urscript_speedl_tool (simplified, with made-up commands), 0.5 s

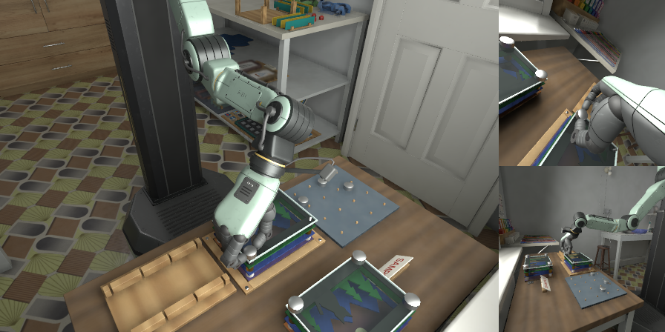R 1 514 394, 0 100 0, -67 0 -74, 12, tips 23 35 128, 24 78 130, 8 53 84, -13 51 74. Base. Camera 1304, 0 61 79, 100 -1 0

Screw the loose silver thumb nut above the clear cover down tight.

speedl(in_tool([0.000, 0.000, 0.000, 0.00, 0.00, 0.00]), a=5)
rq_move(244)
set_thumb([-0.031, 0.013, 0.001])
set_index([0.029, -0.015, 0.001])
set_middle([0.000, 0.000, 0.000])
set_ring([0.000, 0.000, 0.000])
set_base([0.000, 0.000, 0.000])
